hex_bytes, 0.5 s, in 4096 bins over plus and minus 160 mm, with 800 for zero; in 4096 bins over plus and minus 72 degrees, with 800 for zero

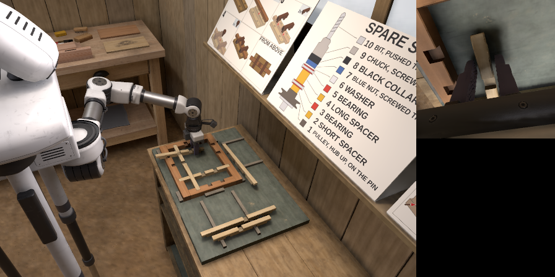R -62 945 1087, 0 100 1, 39 1 -92, 27. Base. Camera 1770, 0 63 78, 100 0 0

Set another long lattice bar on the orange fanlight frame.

802820698800800800CDC800800800
